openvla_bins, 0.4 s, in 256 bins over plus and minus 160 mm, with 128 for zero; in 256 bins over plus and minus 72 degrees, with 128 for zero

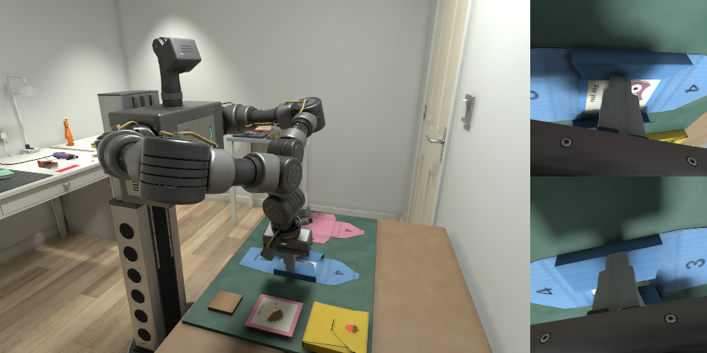R 65 229 817, 11 82 56, -94 -9 32, 0. L 90 212 898, 17 98 -8, 90 -19 -40, 0. Base. Camera 521, -1 -95 -32

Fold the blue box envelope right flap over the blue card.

134 119 141 128 128 128 0 128 128 128 128 128 128 1 128 128 128
